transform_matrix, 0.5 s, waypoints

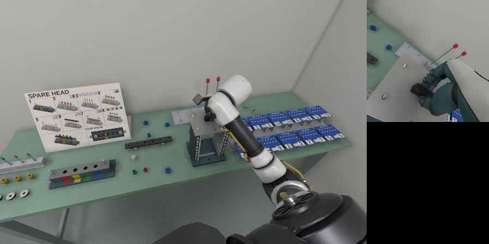R 447 -373 247, 1 -3 -100, 96 -28 1, 11, tips 15 31 124, 24 57 125, 6 58 125, -10 43 56, -22 42 51. Base. Head -28 45. Camera 66 -44 713, 62 -33 -71, -47 -88 0
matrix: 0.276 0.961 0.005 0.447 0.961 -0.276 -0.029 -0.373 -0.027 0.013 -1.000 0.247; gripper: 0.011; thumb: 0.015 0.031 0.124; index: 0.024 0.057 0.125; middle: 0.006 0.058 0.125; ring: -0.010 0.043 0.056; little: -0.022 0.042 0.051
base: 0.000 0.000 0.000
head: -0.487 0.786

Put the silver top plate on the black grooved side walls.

matrix: 0.275 0.961 0.004 0.447 0.961 -0.275 -0.030 -0.373 -0.028 0.013 -1.000 0.243; gripper: 0.015; thumb: 0.015 0.028 0.124; index: 0.024 0.060 0.126; middle: 0.006 0.061 0.125; little: -0.021 0.041 0.051
